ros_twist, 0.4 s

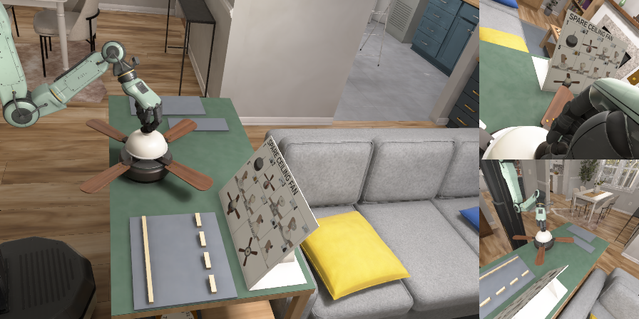R 502 -77 210, 0 -1 -100, 62 -78 0, 16, tips 25 38 149, 31 70 149, 8 74 150, -13 51 68. Base. Camera 172 -1248 1014, 43 68 -60, 89 -42 16

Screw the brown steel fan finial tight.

twist: {linear: {x: 0.000, y: 0.000, z: 0.000}, angular: {x: 0.00, y: 0.00, z: 0.00}}
gripper: {position: 0.017}
thumb: {thumb_x: -0.014, thumb_y: -0.072, thumb_z: 0.025}
index: {index_x: 0.005, index_y: 0.026, index_z: 0.008}
middle: {middle_x: 0.002, middle_y: 0.037, middle_z: 0.015}
ring: {ring_x: 0.000, ring_y: 0.000, ring_z: 0.000}
cmd_vel: {linear: {x: 0.000, y: 0.000}, angular: {z: 0.000}}
